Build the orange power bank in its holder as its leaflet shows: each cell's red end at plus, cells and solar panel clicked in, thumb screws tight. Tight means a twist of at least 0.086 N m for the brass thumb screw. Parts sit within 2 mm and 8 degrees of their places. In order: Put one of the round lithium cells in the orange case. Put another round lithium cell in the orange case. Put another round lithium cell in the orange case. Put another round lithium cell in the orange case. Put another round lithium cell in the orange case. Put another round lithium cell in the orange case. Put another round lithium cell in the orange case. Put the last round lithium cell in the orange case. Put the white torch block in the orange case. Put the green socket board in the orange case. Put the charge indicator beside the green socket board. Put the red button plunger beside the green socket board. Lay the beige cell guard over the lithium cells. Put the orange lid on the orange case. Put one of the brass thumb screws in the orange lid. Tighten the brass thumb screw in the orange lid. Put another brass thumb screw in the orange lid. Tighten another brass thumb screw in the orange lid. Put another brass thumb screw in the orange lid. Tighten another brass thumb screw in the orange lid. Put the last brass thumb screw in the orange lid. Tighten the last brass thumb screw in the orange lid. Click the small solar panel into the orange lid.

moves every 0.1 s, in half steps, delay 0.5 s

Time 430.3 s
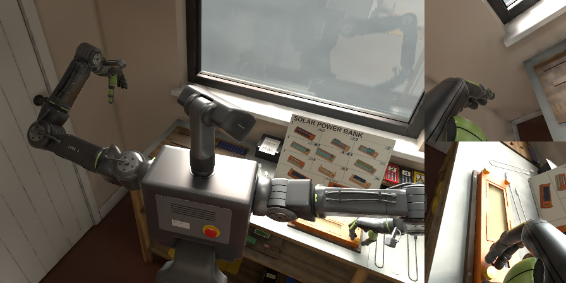C539 R636740416499600501420498560020t515529624i523565626m507565625r490540566l478539559e621640370 L407655518500600499477499403096t515512623i521394624m504394625r487393622l472396602e368654448

R496496504499388499500
R494496506500392500500
R497496506500428500500
R499498504501474499500
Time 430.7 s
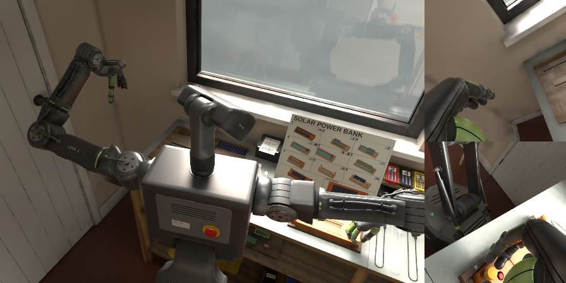C539 R636741416498600499402498479020t515529624i523565626m507565625r490540566l478539559e625655375 L407655518500600499477499403096t515512623i521394624m504394625r487393622l472396602e368654448

hold
hold
R497498503t500505500i500494499m500496500
R497498503500502500500
